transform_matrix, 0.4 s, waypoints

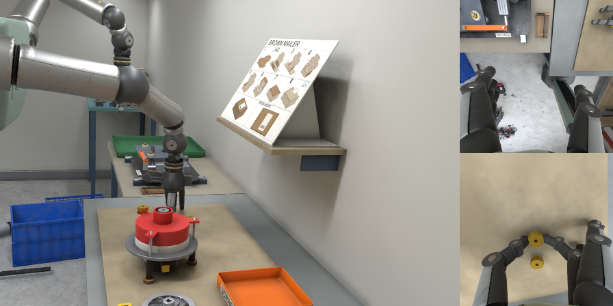R 558 66 31, 1 -1 -100, 24 97 0, 21, tips 0 -21 145, 23 88 141, 0 18 146, -23 78 145. L 398 392 322, 0 0 -100, 0 -100 0, 126, tips 0 76 145, 23 -74 147, 0 -74 147, -23 -74 147. Base. Camera 372 -1280 572, 25 94 -23, 97 -24 8
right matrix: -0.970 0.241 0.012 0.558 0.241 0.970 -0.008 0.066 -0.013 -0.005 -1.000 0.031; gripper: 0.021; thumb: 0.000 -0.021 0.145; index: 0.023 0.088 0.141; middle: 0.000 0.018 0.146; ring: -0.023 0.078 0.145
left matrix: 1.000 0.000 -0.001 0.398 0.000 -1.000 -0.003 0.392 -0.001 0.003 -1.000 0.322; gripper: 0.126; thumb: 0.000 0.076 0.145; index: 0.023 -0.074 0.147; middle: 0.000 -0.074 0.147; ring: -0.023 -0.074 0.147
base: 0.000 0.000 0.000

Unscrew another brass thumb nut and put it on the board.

right matrix: -0.971 0.240 0.011 0.558 0.240 0.971 -0.009 0.067 -0.012 -0.006 -1.000 0.040; gripper: 0.025; thumb: 0.000 -0.024 0.145; middle: 0.000 0.020 0.146
left matrix: 1.000 0.000 0.000 0.398 0.000 -1.000 -0.002 0.392 0.000 0.002 -1.000 0.323
